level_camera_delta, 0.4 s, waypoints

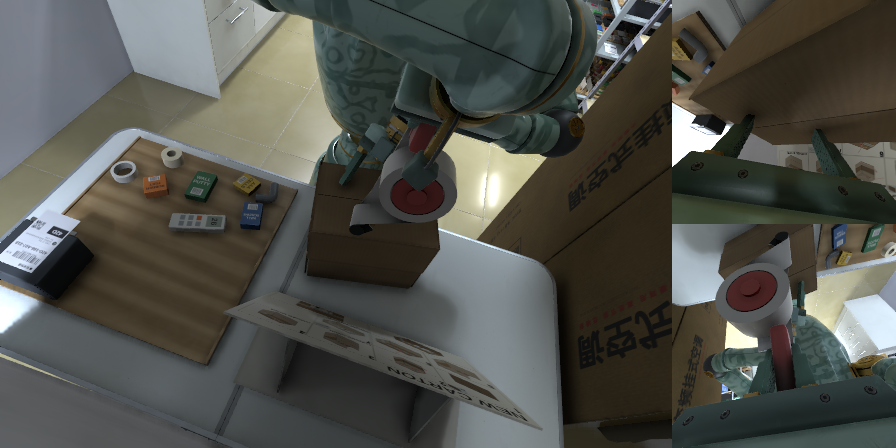R 149 279 354, 8 79 61, -97 -7 22, 22. L 113 520 430, -44 79 -43, 70 0 -72, 80. Base. Camera 723, 10 82 56, 99 -12 0

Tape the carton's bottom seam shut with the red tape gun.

R615489498509484475479 L501506500501500499500 B500500500
